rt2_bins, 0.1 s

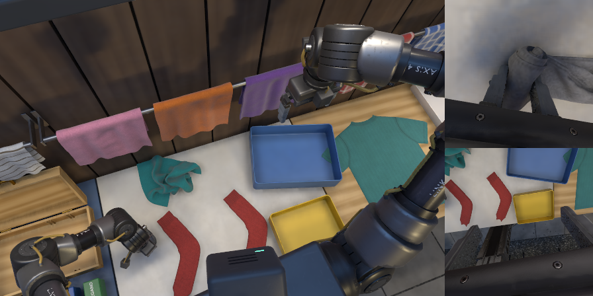R 413 -328 607, 0 0 -100, 0 -100 0, 110. L 395 204 20, 8 4 -100, 88 47 9, 30. Camera 111 17 1284, 38 -17 -91, -39 -92 0

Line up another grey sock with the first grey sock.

0 128 128 128 128 128 128 0 127 128 128 125 130 128 204
